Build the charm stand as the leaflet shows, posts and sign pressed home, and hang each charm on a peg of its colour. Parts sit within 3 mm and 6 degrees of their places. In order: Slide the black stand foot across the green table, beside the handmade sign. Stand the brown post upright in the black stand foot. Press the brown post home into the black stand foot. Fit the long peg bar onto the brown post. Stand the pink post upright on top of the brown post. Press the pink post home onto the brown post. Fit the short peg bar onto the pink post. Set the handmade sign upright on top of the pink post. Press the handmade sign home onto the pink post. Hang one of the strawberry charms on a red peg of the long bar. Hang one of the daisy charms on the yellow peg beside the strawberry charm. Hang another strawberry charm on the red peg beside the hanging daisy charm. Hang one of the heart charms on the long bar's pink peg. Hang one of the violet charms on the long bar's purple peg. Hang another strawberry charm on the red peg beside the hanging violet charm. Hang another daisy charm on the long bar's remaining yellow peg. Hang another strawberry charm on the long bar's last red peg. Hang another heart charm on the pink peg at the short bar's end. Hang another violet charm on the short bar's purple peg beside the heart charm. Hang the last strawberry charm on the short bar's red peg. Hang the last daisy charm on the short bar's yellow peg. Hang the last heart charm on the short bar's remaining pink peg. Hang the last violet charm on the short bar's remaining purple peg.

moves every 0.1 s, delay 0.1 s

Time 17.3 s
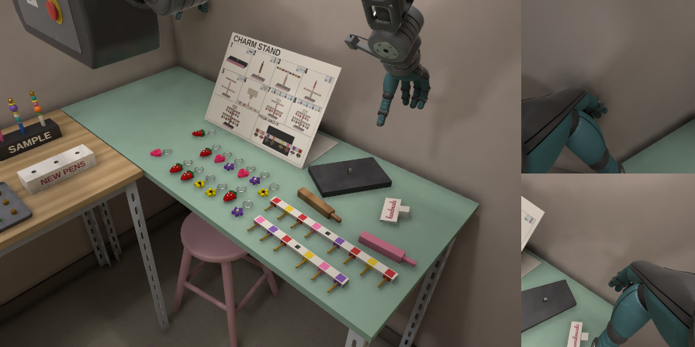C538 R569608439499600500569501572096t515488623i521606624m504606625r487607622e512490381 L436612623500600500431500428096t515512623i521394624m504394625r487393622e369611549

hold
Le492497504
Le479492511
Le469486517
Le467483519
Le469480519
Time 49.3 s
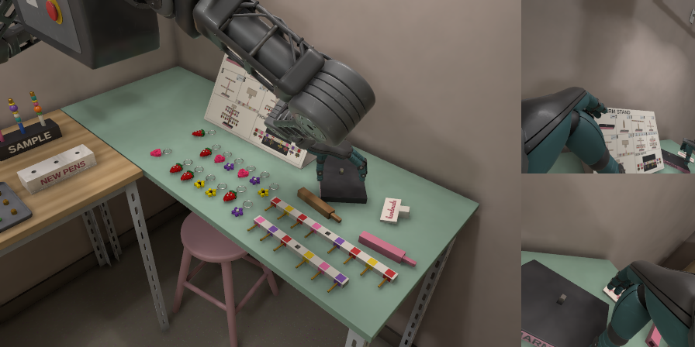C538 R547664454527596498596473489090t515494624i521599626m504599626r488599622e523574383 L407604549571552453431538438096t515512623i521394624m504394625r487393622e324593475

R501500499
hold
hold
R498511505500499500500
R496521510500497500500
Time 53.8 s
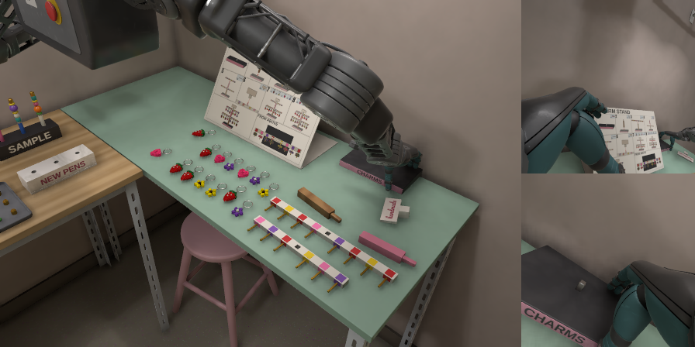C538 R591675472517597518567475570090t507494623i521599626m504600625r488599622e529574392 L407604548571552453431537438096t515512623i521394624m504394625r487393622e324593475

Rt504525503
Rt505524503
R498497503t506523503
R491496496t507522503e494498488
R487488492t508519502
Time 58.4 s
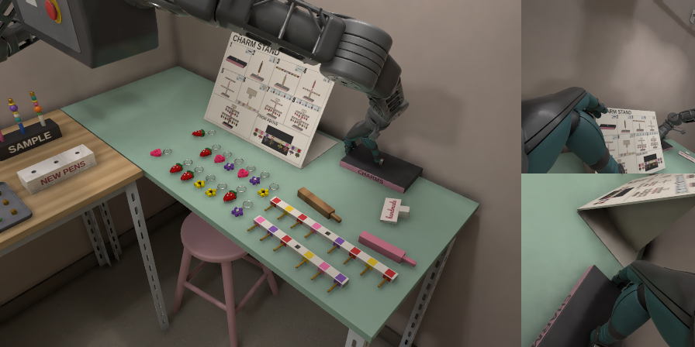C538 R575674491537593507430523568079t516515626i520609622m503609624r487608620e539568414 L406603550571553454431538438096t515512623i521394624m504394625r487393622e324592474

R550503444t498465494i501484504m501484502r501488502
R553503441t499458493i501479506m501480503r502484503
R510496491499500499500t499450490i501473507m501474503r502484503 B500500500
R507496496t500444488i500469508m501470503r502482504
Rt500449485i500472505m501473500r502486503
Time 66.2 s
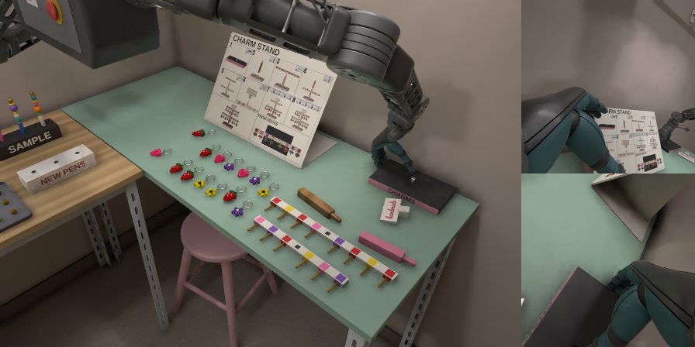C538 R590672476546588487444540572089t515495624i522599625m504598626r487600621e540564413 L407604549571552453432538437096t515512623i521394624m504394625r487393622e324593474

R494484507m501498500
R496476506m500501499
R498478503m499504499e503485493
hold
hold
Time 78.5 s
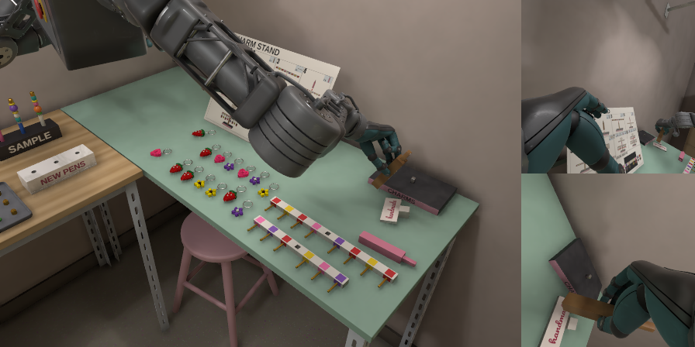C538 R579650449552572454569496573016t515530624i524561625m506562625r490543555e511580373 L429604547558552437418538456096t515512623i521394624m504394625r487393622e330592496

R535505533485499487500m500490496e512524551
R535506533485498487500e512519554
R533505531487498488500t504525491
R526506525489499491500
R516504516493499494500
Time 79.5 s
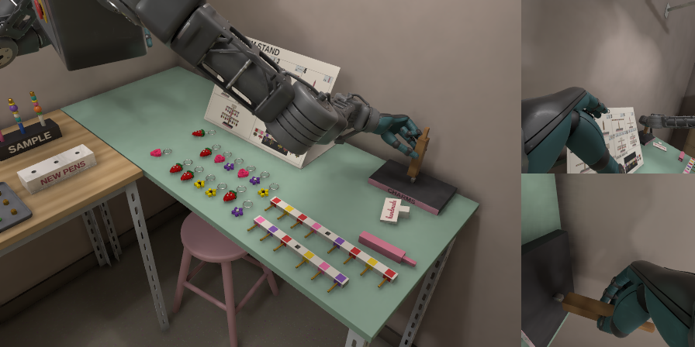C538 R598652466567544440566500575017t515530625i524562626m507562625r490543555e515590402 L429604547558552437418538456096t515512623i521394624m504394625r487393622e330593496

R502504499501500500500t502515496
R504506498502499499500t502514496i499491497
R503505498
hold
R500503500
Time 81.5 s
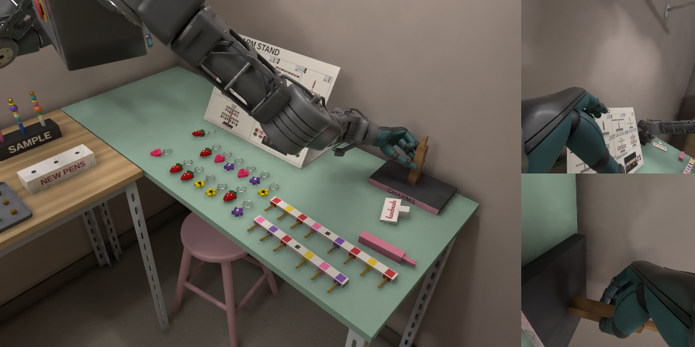C538 R599661466569543442566498575017t511530624i523561625m506562625r490543555e513594407 L429604547558552437418538456096t515512623i521394624m504394625r487393622e330593496

Rt509523492
R497506499t509525491i498487495m500491496
R497505499t510527490i498486495m500490496
R499500498
R500496497i498485494
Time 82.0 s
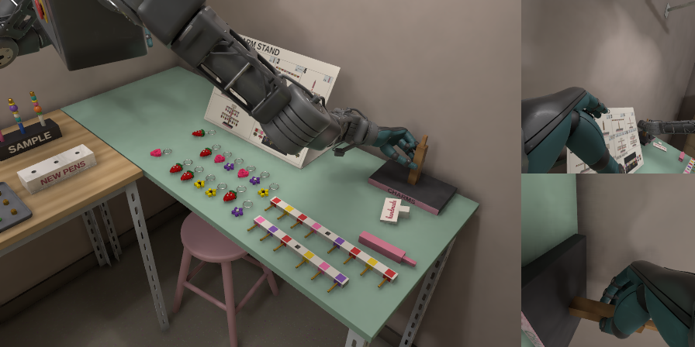C538 R599661466568544441566498575016t512530624i524561625m506562625r490543555e513594406 L429604547558552437418538456096t515512623i521394624m504394625r487393622e330593496

R500496497t510526490
Rt508522492i497487495m499492497
Rt505517495i497489496m500495498
Rt505516495
Rt505519494i498488496m500494498
Rt505521493i498487495m499493497
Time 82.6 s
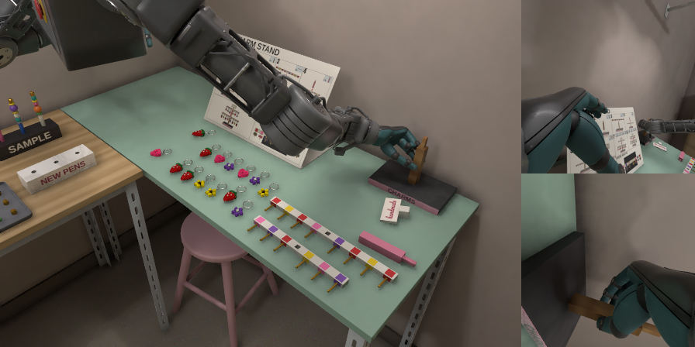C538 R599660465568544441566499575017t516530624i524562625m507562625r490543555e513593405 L429604547558552437418538456096t515512623i521394624m504394625r487393622e330593496

Rt505524492i497485495m499492497
R501500501t505518495i497488496m499495498
Rt505519494m500494498
R501499501t505521493i498487495m500493497
Rt505523492i498486495m500492497
Rt505524491m499492496
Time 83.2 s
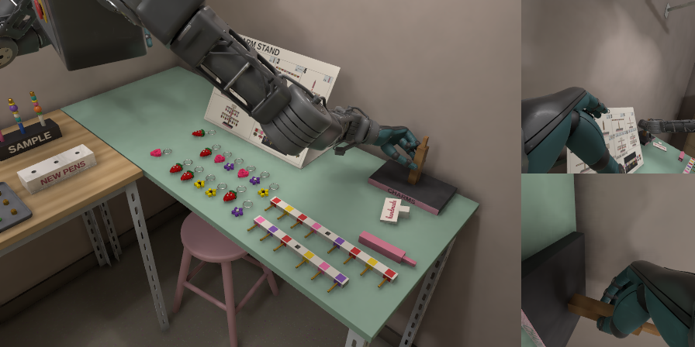C538 R599660465568544442566499575017t515530624i523561625m507562625r490543555e513593405 L429604547558552437418538456096t515512623i521394624m504394625r487393622e330593496

Ri498486495
Rt503512497i499493498m500496499
Rt500499500i500499500m501500500
Rt500498500i500502500m500502500
Rt500496500i500504500m500504500
Rt501493500i500510500m500509500r500499503
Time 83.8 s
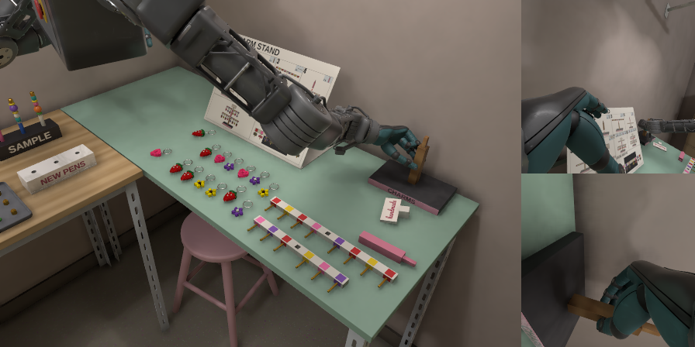C538 R599660465568544442566498575021t515527624i523563626m507564625r490543555e513593405 L429604547558552437418538456096t515512623i521394624m504394625r487393622e330593496

Rt500494500m500507500r500498506
Rt500497500i500505500r500497506
Rr500499506
R500495500t500501500r500500504
R500485500r500500503
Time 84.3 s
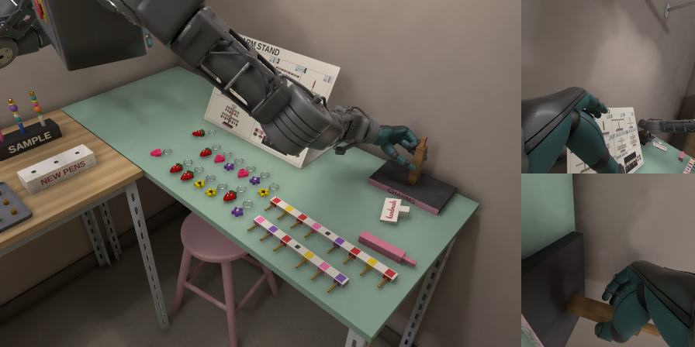C538 R599660465568544442566498575035t515522624i523572626m507571625r490540563e513593405 L429604547558552437418538456096t515512623i521394624m504394625r487393622e330593496

R500476500499499500500r500500502e507489488
R500472500
R500472500
R500474501500499500500
R500480501
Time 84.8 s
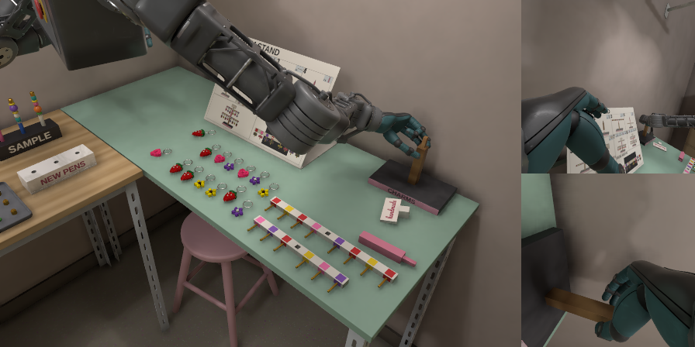C538 R599648465569544442565499576034t515522624i523572626m507571625r490540566e516588399 L429604547558552437418538456096t515512623i521394624m504394625r487393622e330593496

R500489500
hold
hold
Rt500505500i501494500m500495500
hold
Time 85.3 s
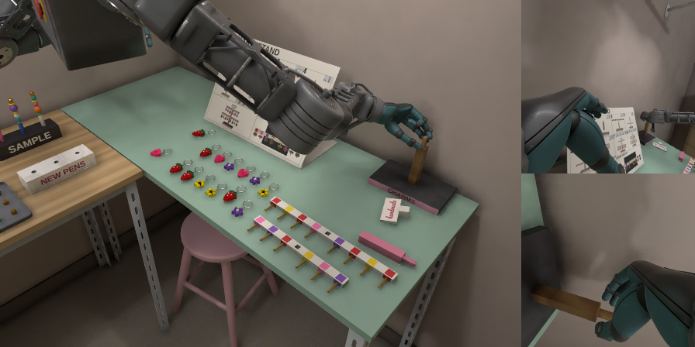C538 R599644466569544443564499577034t515523624i523571626m507571625r490540566e517587398 L429604547558552437418538456096t515512623i521394624m504394625r487393622e330593496

Rt500505500i500493500m500495500
Rt500504500i500493500m500495500
Rt500504500i500493500m500495500
Rt500504500i500493499m500495500
Rt500504500i500493499m500495500
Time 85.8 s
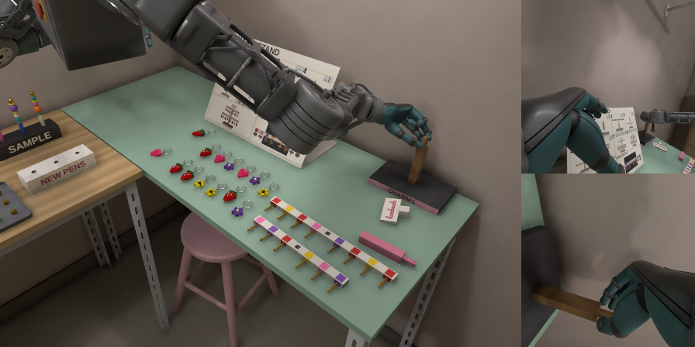C538 R599644466569544443564499577016t515530624i524560626m507562625r490540566e517587398 L429604547558552437418538456096t515512623i521394624m504394625r487393622e330593496

Rt499500500i500498500m500495500
Rm500495500
Rt500500499m500495500
Rm500495500
Rt500504499i499497499m500500499
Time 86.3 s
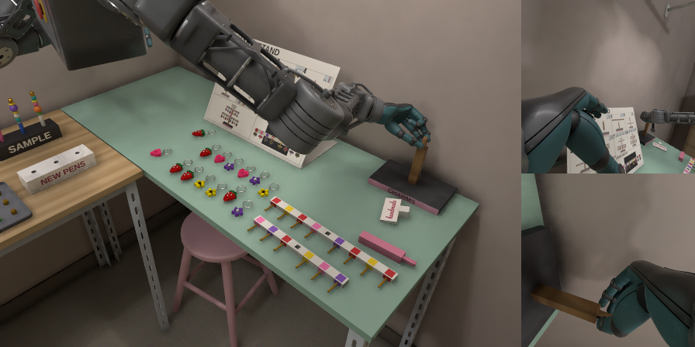C538 R599644466569544443564499577012t515529624i524558626m507554625r490540566e517587398 L429604547558552437418538456096t515512623i521394624m504394625r487393622e330593496

Rt502520494i498489496m499494496r500500499
Rt504535485i496482492m498487491r500500497
Rt506543477i495476488m498481489
Ri495475488m498482489r500500497
Rt504540478i497479490m497480488r500500497
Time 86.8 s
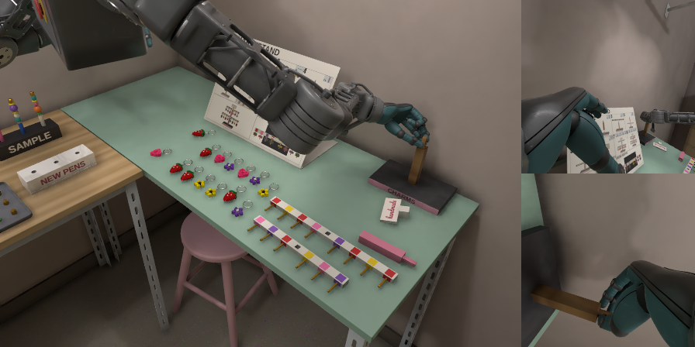C538 R599644466569544443564499577004t516535623i522555625m507553624r490540563e517587398 L429604547558552437418538456096t515512623i521394624m504394625r487393622e330593496

Rm498479487
Rr500500497
Rt503533484i498483492m498482489
Rt502527488i499486494m499485491r500501497
Rt503529487i501484493m499483490
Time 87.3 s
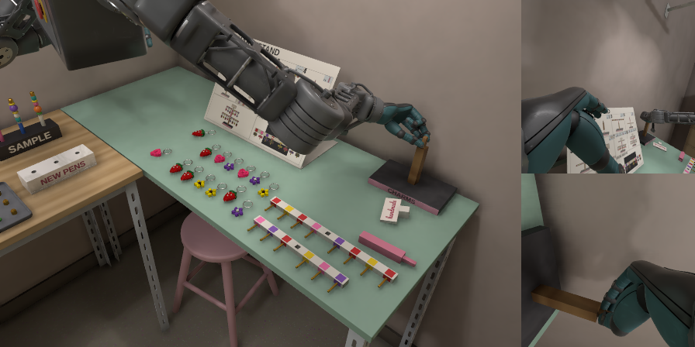C538 R599644466569544443564499577004t515535623i517554624m506553625r490540559e516587398 L429604547558552437418538456096t515512623i521394624m504394625r487393622e330593496

R501499499t504534483i502482491m499481488r500501498
R500501499t502535481i500482491m499480487r500501499
Rt500532485i499485493m499482489r500501499
Rt500536481i498485493m499481487r500501499
Rt502539479i498483492m499479486r500501499
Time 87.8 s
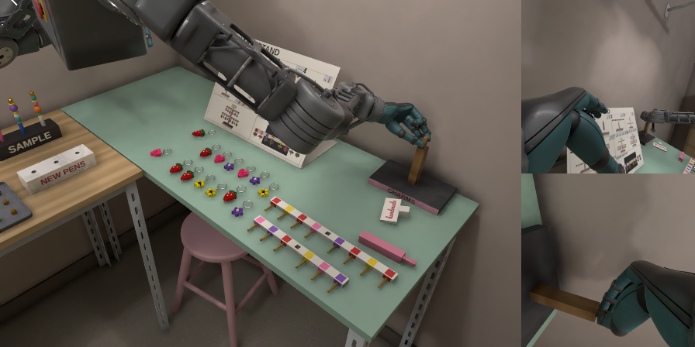C538 R599644466569544443564499577003t516535623i520553624m506553625r490542556e517587397 L429604547558552437418538456096t515512623i521394624m504394625r487393622e330593496

hold
R498505499t499540478i497484492
R496509498i495493496
R498511499499500501500t502541477i498491496
R500513499t506539478i501488494m499478485
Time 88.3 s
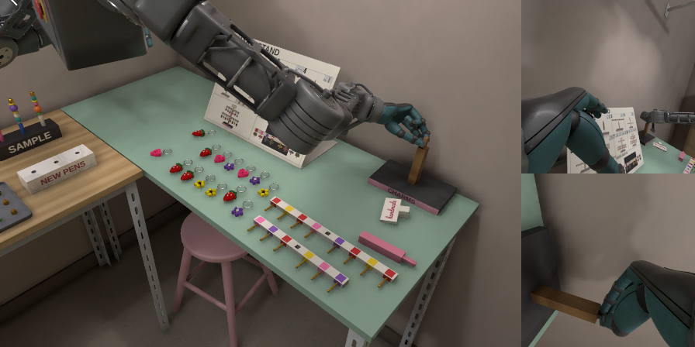C538 R599644466570544443564498577001t512535623i520549623m505553625r490543555e516588398 L428604547558552437418538456096t515512623i521394624m504394625r487393622e330593496

R497520499i499489495m499477484
R494526498t507540477i497486492m499481488
R496529497
R496534496
R493537496
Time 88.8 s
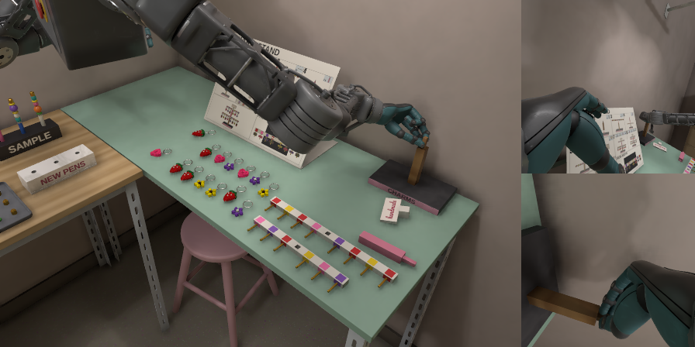C538 R600644467571541442564497576002t513528624i521543620m505547621r490543555e516589400 L430604547558552437418538456096t515512623i521394624m504394625r487393622e330592496

Rt508549475i498494497m499490493
R494503500500500500500 L495500500
hold
Rt507551475i498496499
Rt506548476i496493497m498488492
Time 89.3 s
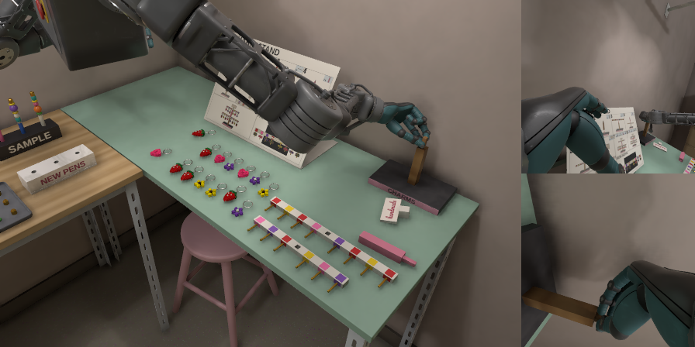C538 R601644467570540441565495575003t515527625i523543620m506546621r490543555e516589401 L429604547558552437418538456096t515512623i521394624m504394625r487393622e330593496

hold
R497505501i497493495
R498504501i497492494m498487490
R498502501t507546477i497490494m498486490
Rt505531488i499492496m498489493
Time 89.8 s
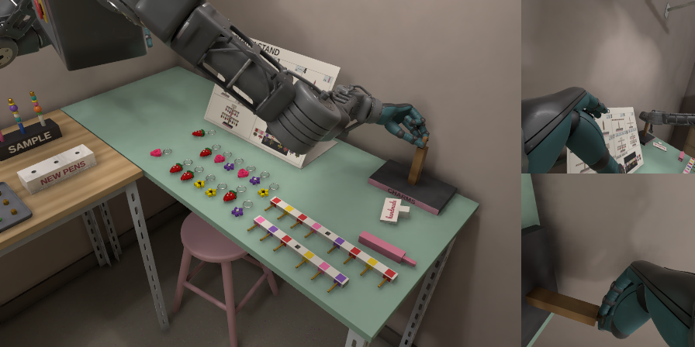C538 R600644467570541442565496576002t513529624i521545620m506548622r490543555e516589400 L429604547558552437418538456096t515512623i521394624m504394625r487393622e330593496

Rt501507498i499498499m500497498
Rt499498500i500501500m500501500
R499502501t499497499i500503500m500503500
Rt500495500i501509502m500509501r500499501
Rt502486499i503527504m500524502r500499505
